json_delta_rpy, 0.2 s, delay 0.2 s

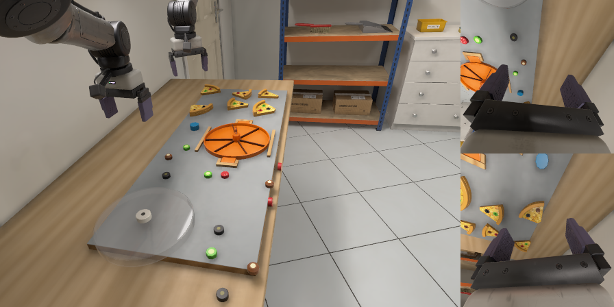R 355 -120 199, 0 0 -100, 81 59 0, 94. L 375 230 198, 0 0 -100, 100 -3 0, 94. Base. Camera -70 801 495, 26 -80 -54, -96 -27 -6

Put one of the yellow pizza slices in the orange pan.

{"right": {"position": {"x": 4.0, "y": -43.8, "z": -17.3}, "rotation": {"roll": 0.0, "pitch": 0.0, "yaw": 3.5}, "grip": 0.57}}
